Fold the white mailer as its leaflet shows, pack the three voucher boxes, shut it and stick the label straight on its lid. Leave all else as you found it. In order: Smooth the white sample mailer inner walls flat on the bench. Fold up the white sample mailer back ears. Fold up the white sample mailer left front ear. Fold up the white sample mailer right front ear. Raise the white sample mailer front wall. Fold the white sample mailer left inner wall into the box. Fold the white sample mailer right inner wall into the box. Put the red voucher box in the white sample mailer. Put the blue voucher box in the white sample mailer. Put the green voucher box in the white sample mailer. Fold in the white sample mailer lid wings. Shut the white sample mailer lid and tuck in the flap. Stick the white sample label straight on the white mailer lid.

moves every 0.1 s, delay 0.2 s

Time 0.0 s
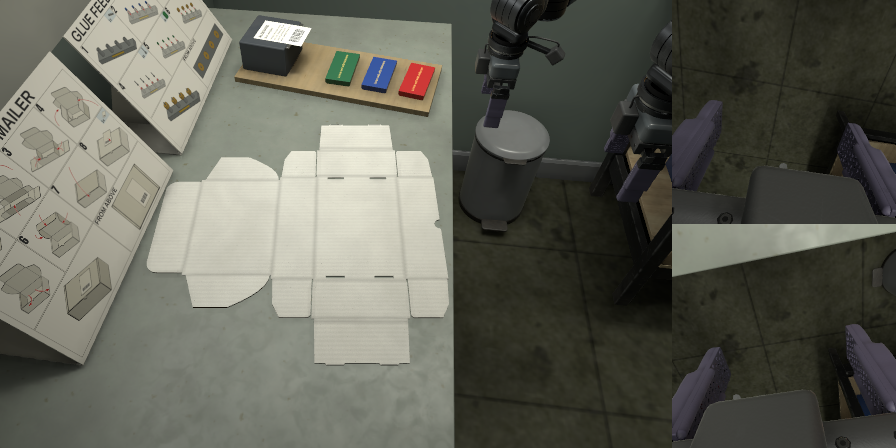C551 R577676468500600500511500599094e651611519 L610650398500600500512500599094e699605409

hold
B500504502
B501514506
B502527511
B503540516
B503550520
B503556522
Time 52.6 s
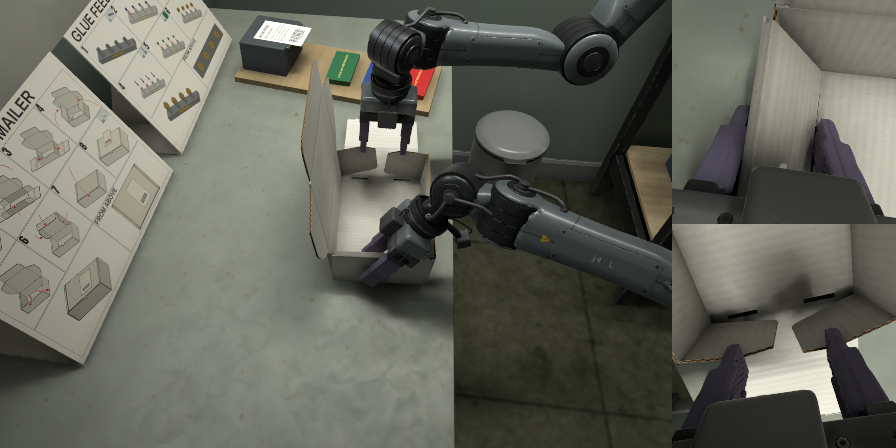C551 R523678440498600500400498507063e608637459 L514691380442581491507516598048e623643337

L502504496497499502490
L503503496497499502490
L503503497498499502490
hold
L503503499498499501490
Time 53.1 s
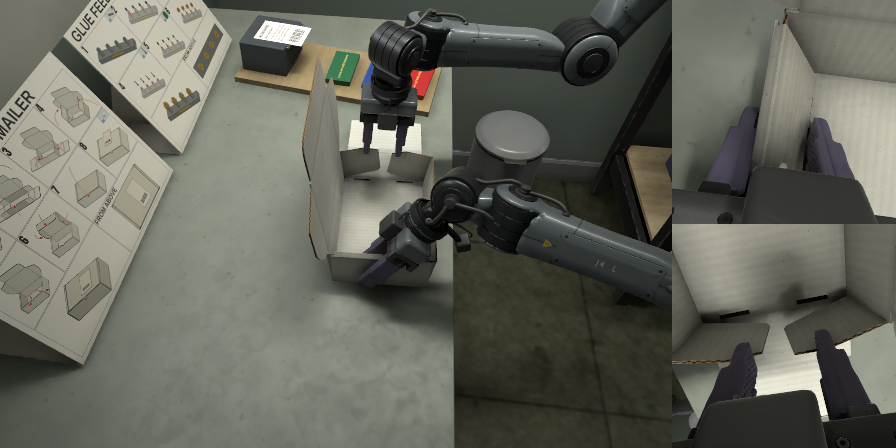C551 R523678440496600500400496507048e608637459 L514690379441580493508515599041e624643336

L503503499497499501490
L503504500497500501490
L503504500497499501490
L504504501496499501490
L504504502496499501490
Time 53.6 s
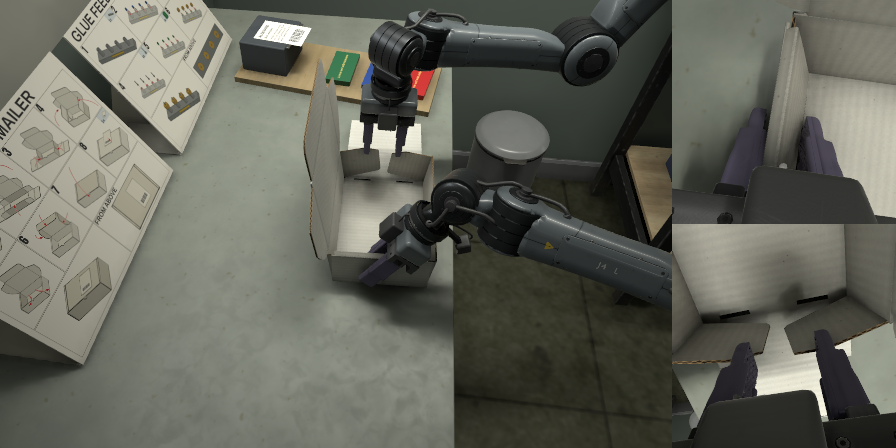C551 R523678440497600500400497507048e608637459 L514690378441580493507514599028e625644336

L504504503496499501490
L504504504496499501490
L503504504496499501490
hold
L504504503496499501515
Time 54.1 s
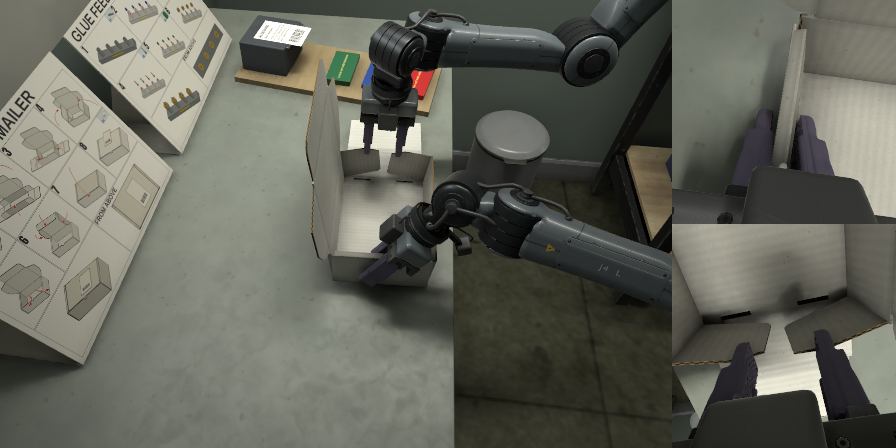C551 R523678440497600500400497508047e608637460 L514690377441580493507513599018e625644336

L505502500
R507512500 L506501498
R506512497
R505513495500500497487 L505503497
R504515496
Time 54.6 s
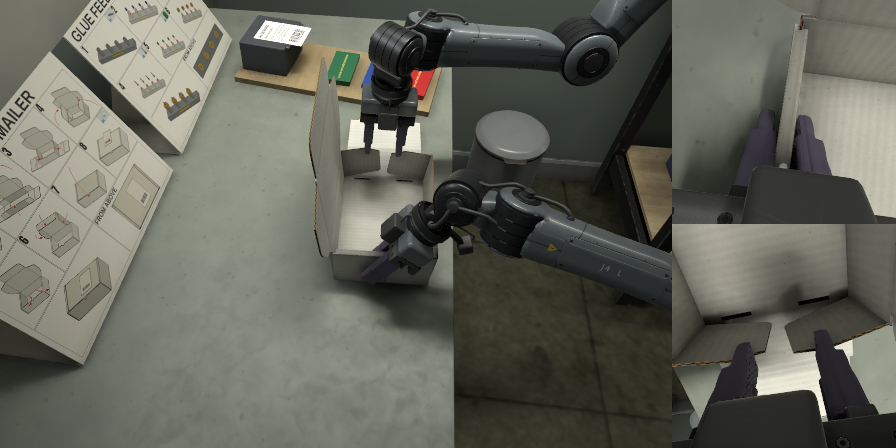C551 R523678440497600500400497507047e608637459 L514689378441580494507513599017e626644336

R504516496 L501500497
hold
R503512498
hold
R503512498499499498500
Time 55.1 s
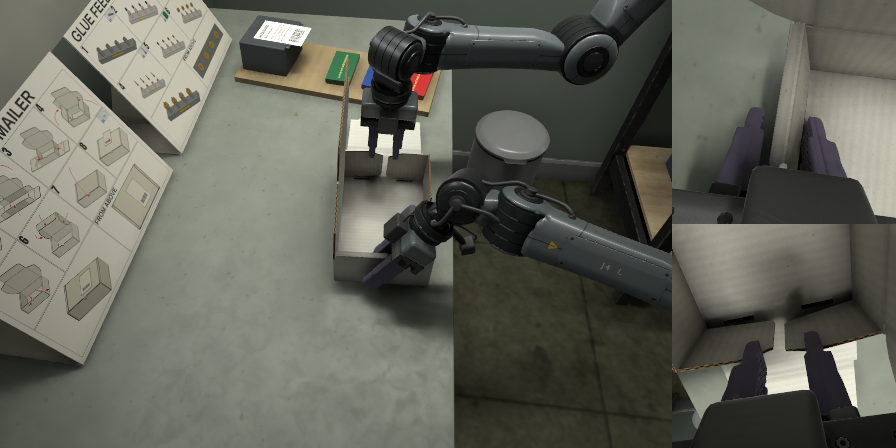C551 R523680439498600501400498508033e607637460 L515690377440580490506517598033e625643334

hold
hold
L501503499500500500487
L502505499500500500477
hold
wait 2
